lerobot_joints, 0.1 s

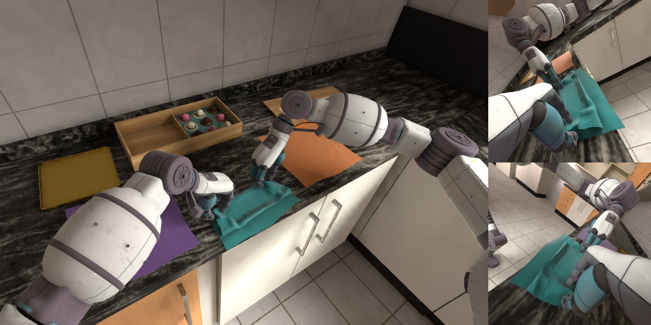R joints 119 38 -78 92 -65 76 126, 731 -47 21, -1 0 -100, -27 96 0, 10, tips 21 36 153, 23 78 155, 9 54 93. L joints 119 56 -78 111 103 -62 -23, 687 138 21, 1 0 -100, -26 96 0, 9, tips 22 -37 153, 24 -79 155, 9 -54 92. Torso joints 307. Base. Camera 266 327 662, 61 -38 -70, -47 -88 7
{"right_j1.pos": 118.8, "right_j2.pos": 38.0, "right_j3.pos": -77.5, "right_j4.pos": 91.7, "right_j5.pos": -64.9, "right_j6.pos": 76.5, "right_j7.pos": 126.1, "right_grip.pos": 8, "right_thumb_x.pos": 21.3, "right_thumb_y.pos": 36.0, "right_thumb_z.pos": 153.1, "right_index_x.pos": 23.4, "right_index_y.pos": 78.5, "right_index_z.pos": 155.2, "right_middle_x.pos": 8.8, "right_middle_y.pos": 53.9, "right_middle_z.pos": 92.6, "left_j1.pos": 118.6, "left_j2.pos": 56.1, "left_j3.pos": -78.3, "left_j4.pos": 110.6, "left_j5.pos": 102.5, "left_j6.pos": -62.4, "left_j7.pos": -23.3, "left_grip.pos": 7, "left_thumb_x.pos": 21.7, "left_thumb_y.pos": -37.1, "left_thumb_z.pos": 153.2, "left_index_x.pos": 23.6, "left_index_y.pos": -78.6, "left_index_z.pos": 154.6, "left_middle_x.pos": 8.9, "left_middle_y.pos": -54.1, "left_middle_z.pos": 92.4, "t1.pos": 306.5, "forward.pos": 0.0, "left.pos": 0.0, "turn_left.pos": 0.0}

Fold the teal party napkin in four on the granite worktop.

{"right_j1.pos": 118.6, "right_j2.pos": 37.8, "right_j3.pos": -77.6, "right_j4.pos": 91.6, "right_j5.pos": -65.1, "right_j6.pos": 76.3, "right_j7.pos": 126.2, "right_grip.pos": 4, "right_thumb_x.pos": 21.2, "right_thumb_y.pos": 39.7, "right_thumb_z.pos": 153.1, "right_index_x.pos": 24.4, "right_index_y.pos": 72.5, "right_index_z.pos": 155.2, "right_middle_x.pos": 8.8, "right_middle_y.pos": 53.3, "right_middle_z.pos": 92.3, "left_j1.pos": 118.6, "left_j2.pos": 55.7, "left_j3.pos": -78.6, "left_j4.pos": 110.3, "left_j5.pos": 102.3, "left_j6.pos": -62.5, "left_j7.pos": -23.2, "left_grip.pos": 4, "left_thumb_x.pos": 21.2, "left_thumb_y.pos": -40.7, "left_thumb_z.pos": 153.2, "left_index_x.pos": 24.2, "left_index_y.pos": -75.6, "left_index_z.pos": 154.8, "left_middle_x.pos": 8.9, "left_middle_y.pos": -54.1, "left_middle_z.pos": 92.5, "t1.pos": 306.5, "forward.pos": 0.1, "left.pos": 0.0, "turn_left.pos": 0.0}
